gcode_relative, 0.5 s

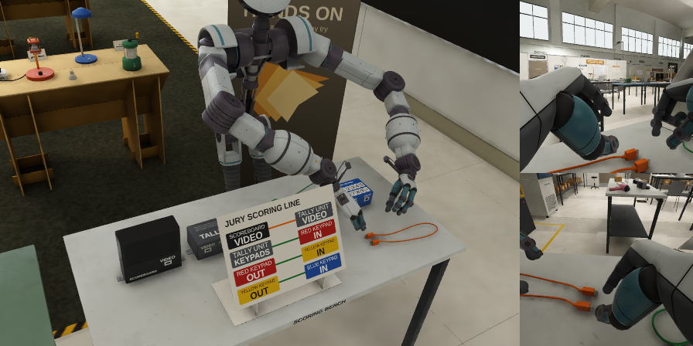R 780 76 78, 14 48 -87, 98 -20 5, 11, tips 22 36 153, 23 80 155, 8 54 93. L 796 220 121, 31 -73 -61, -80 14 -58, 37, tips 21 -29 153, 30 -87 155, 6 -86 154. Base. Camera 1774 -954 1268, -70 41 -58, 46 89 6

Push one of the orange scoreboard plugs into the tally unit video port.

T1 G91 G1 X3.8 Y-0.6 Z-24.7 A0.0 B0.0 C0.0 S11.0
T2 G91 G1 X5.5 Y1.0 Z-1.2 A0.0 B0.0 C0.0 S36.5
